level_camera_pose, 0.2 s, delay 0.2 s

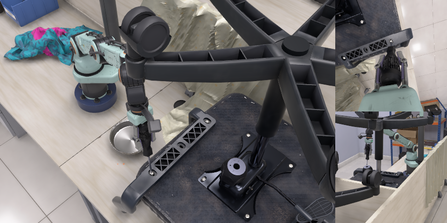R -54 697 450, 9 98 -17, -73 -5 -68, 31. Camera 1828, 0 79 61, 100 0 0
R487674362509598483427495432031

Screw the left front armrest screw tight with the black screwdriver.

R486673363509598483503482402022
